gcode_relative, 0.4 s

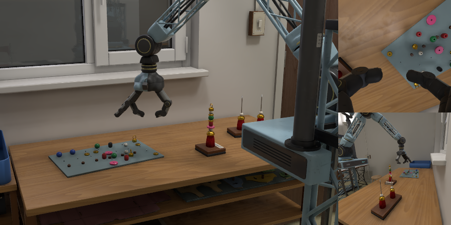R 649 342 174, -1 0 -100, 56 83 -1, 42, tips 0 -34 158, 30 122 159, 0 31 160, -30 124 157. Base. Camera -875 940 629, 88 -39 -26, -41 -91 0

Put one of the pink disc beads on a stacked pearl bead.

G91 G1 X-13.7 Y83.5 Z-44.3 A-0.1 B-0.4 C3.0 S41.7
